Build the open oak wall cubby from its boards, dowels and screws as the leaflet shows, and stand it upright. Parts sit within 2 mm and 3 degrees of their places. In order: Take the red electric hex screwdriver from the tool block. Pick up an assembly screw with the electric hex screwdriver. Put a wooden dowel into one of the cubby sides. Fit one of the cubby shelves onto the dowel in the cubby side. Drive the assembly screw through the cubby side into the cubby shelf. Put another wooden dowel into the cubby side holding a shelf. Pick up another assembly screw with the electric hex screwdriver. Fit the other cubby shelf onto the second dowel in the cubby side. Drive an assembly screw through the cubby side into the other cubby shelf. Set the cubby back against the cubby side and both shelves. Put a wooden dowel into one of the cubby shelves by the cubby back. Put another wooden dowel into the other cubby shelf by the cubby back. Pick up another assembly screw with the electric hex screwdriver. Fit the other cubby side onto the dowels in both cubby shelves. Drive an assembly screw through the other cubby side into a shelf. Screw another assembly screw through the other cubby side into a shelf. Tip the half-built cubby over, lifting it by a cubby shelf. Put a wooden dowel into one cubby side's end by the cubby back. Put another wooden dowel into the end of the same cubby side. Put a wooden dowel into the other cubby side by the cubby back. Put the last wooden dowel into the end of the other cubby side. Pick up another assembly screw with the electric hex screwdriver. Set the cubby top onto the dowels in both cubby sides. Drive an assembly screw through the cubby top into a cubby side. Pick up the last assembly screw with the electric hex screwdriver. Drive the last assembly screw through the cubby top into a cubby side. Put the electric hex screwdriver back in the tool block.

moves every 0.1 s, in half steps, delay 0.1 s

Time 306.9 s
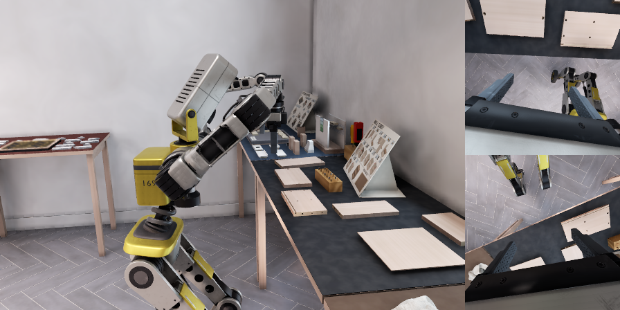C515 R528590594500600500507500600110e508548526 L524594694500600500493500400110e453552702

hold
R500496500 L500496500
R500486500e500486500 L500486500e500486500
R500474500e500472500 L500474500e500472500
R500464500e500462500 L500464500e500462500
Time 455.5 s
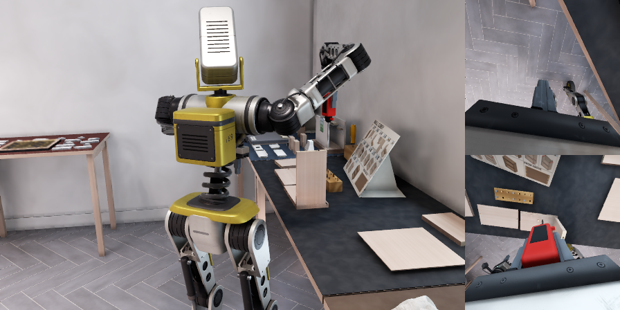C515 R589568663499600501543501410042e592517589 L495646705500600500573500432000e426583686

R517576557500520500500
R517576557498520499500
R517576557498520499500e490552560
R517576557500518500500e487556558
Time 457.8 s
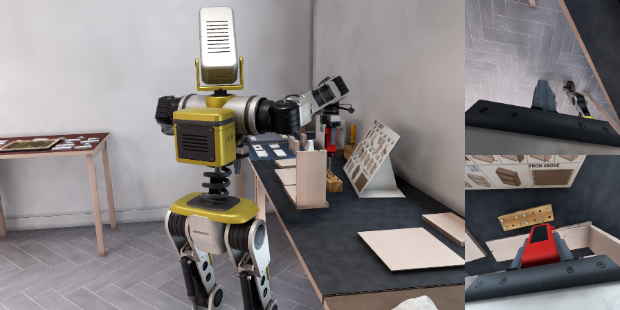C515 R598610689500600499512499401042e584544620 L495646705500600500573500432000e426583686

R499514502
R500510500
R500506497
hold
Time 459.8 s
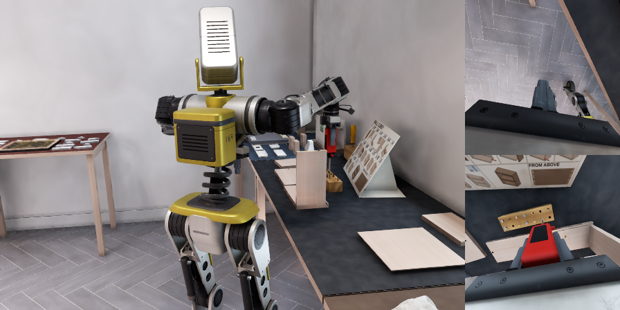C515 R598609689500600500511500401042e584544619 L495646705500600500573500432000e426583686

R500442500
R500458500
R500476500
hold
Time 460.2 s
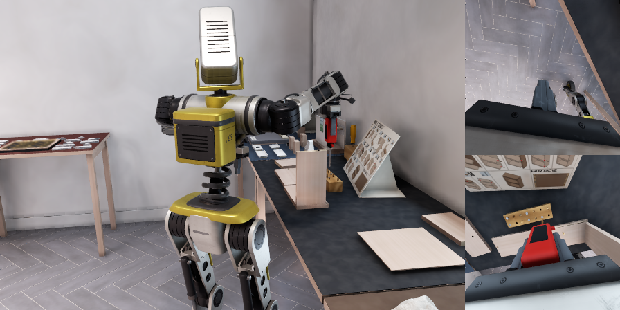C515 R598599689500600500511500401042e583540619 L495646705500600500573500432000e426583686

hold
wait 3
R499500502
hold
hold
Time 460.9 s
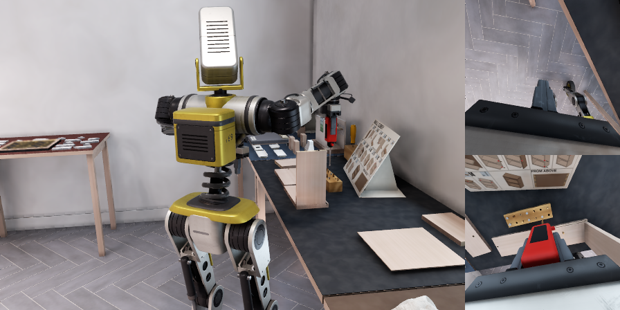C515 R598599690500600500511500401042e583540619 L495646705500600500573500432000e426583686

hold
R501508498
R500518497
R500530497
R498534499
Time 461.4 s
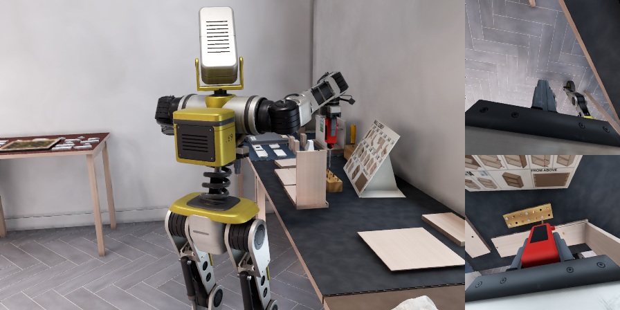C515 R598601690500600500511500401042e584540619 L495646705500600500573500432000e426583686

R500530500
R500520500
hold
R501500498
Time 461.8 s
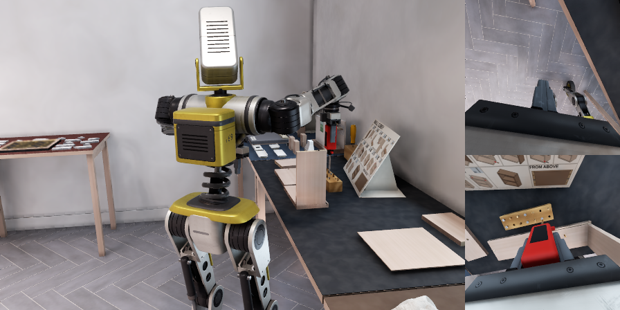C515 R598608689500600500511500401042e584543619 L495646705500600500573500432000e426583686

hold
hold
R497504500
R496510502
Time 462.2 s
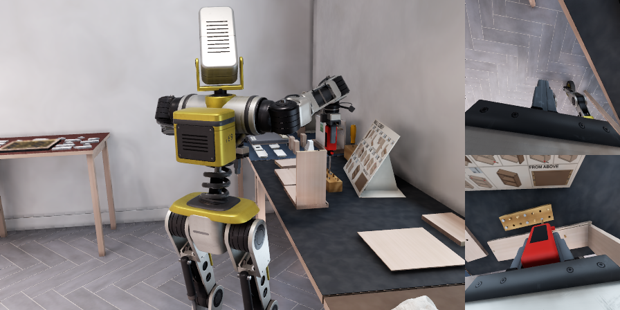C515 R598608689500600500511500401042e585544619 L495646705500600500573500432000e426583686

R499514502
R500514503
R499514502
R497510500
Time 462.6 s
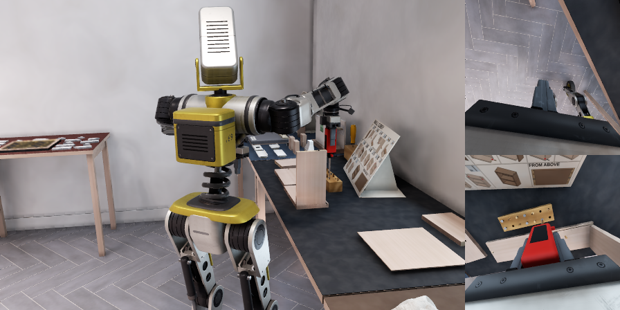C515 R598611690500600500511500401042e584545620 L495646705500600500573500432000e426583686

R500504500
R501500498
hold
hold
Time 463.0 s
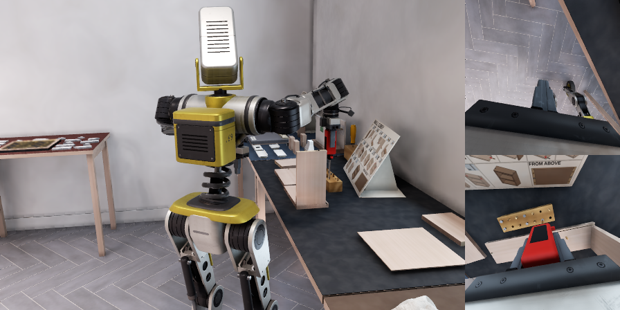C515 R597613690500600500511500401042e584546620 L495646705500600500573500432000e426583686

R500500500
hold
R500498500
R500488500
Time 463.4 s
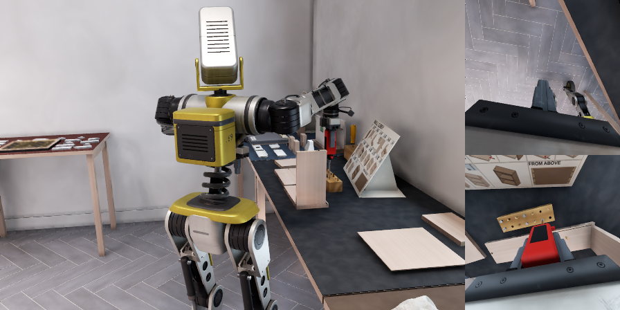C515 R597613690500600500511500401042e584546620 L495646705500600500573500432000e426583686

R500472500
R500450500
R500440500
R500444500
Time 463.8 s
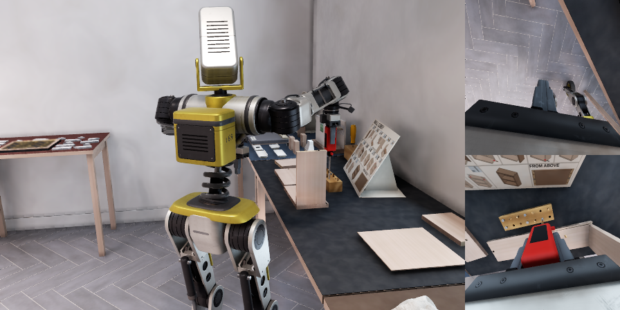C515 R598607690500600500511500401042e584543619 L495646705500600500573500432000e426583686

R500458500
R500476500
hold
R500498500
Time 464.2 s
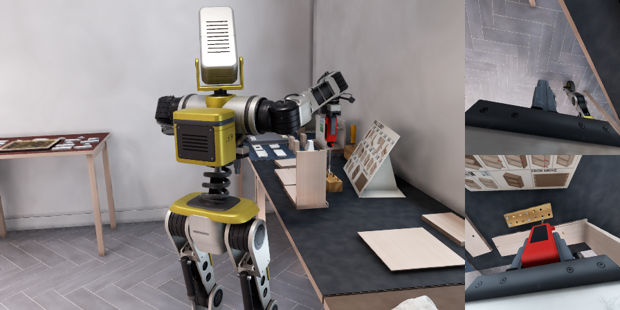C515 R598598690500600500511500401042e583540619 L495646705500600500573500432000e426583686

hold
R501496498 L499498502
R502488491 L492494506502494501500
R505476478 L481486513504488501500
R510460464e521462463 L470476522507480501500
R516446451 L460468531509472502500
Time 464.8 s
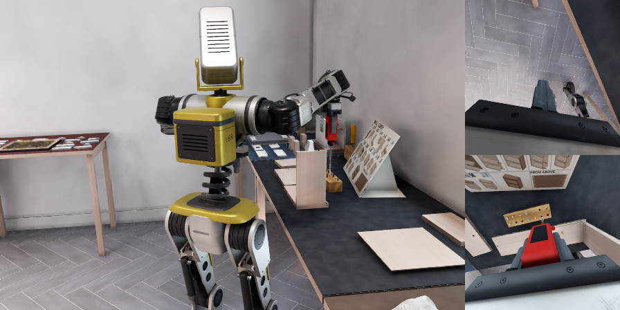C515 R598596688500600500511500401042e585538617 L493645707500600502576501435000e424582686

R517436443 L453462536509468502500
R518434439 L450460539510466501500
R518436442 L450462539511466502500
R516442448 L450462539511466502500
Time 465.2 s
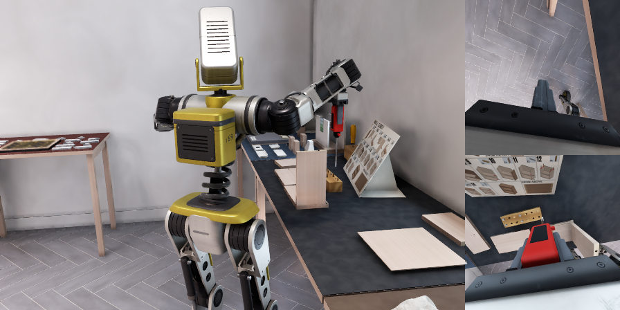C515 R602583676500600500511500401042e591528604 L483637715497600508589506455000e417579686

R511456462 L449462538511466499500
R507472474 L450460539511466499540
R503484487 L449462541511466499540
R501494496 L450462539513468498540
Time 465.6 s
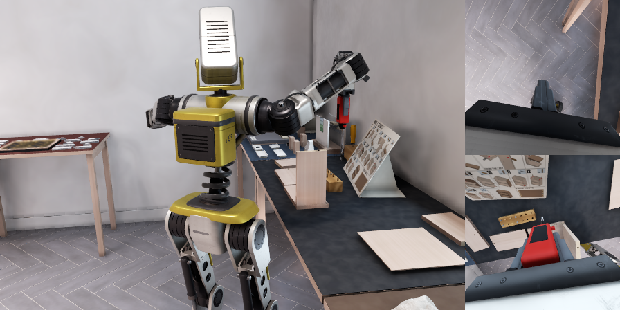C515 R605574667500600500511500401042e594524596 L472628723494599516598509481000e410575685

L450460539513468498540e474476493
L450460539513466498530
L449462538514466496500
L450462536514468496500
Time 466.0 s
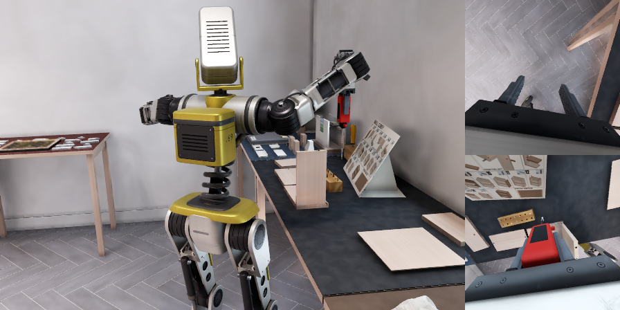C515 R605573666500600500511500401042e594524595 L461619732491597523599507508070e404570683

L453462536514470496500
L457466534512472495500
L465474528510478495500
L476482519507486498500
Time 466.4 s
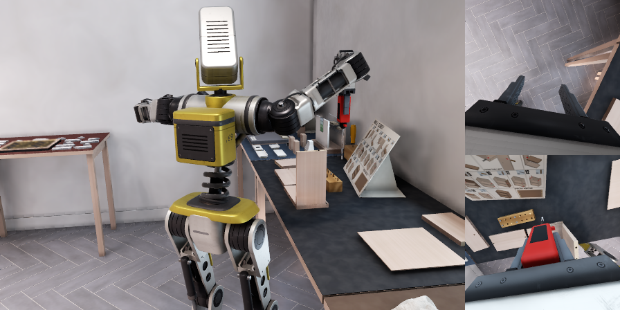C515 R605573666500600500511500401042e594524595 L451611740488594531595502531070e399568681

L489490509
L499498502500498500500
hold
hold
